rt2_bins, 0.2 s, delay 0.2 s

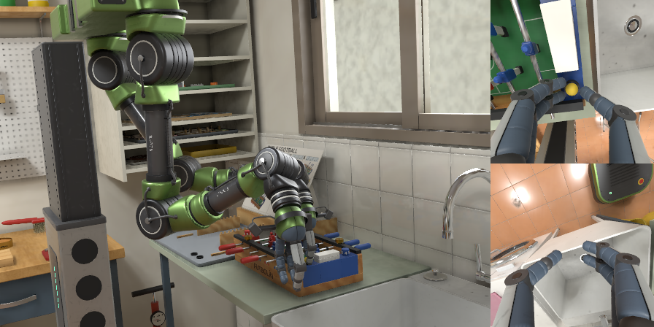R 217 -536 197, 0 0 -100, 24 97 0, 31, tips 0 -24 145, 12 24 146, -12 24 146. L 471 -197 109, 0 0 -100, -26 -97 0, 21, tips 0 21 145, 12 -18 147, -12 -18 147. Base. Camera -342 -1465 589, 45 88 -13, 89 -46 -7

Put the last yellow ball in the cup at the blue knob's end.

0 128 128 128 128 128 128 191 128 128 128 128 128 128 128 128 128 127 128 132 128 128 128 205 128 128 128 128 128 128 128 128 128 128 128 128
